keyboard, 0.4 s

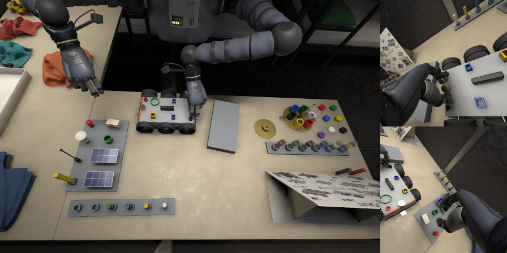R -286 501 400, 0 100 0, 43 0 -90, 25, tips 15 27 124, 24 67 125, 6 67 125, -10 40 66, -21 39 59. L 47 665 434, -1 100 0, -30 0 95, 31, tips 14 -24 124, 24 -70 125, 6 -70 125, -10 -41 62, -22 -40 57. Base. Camera 744, 6 89 46, 100 -6 0

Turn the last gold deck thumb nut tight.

R> x1 L> q42 x10 thumb 1 -5 0 index 0 4 0 middle 0 4 0 ring 0 0 4 little 0 1 2
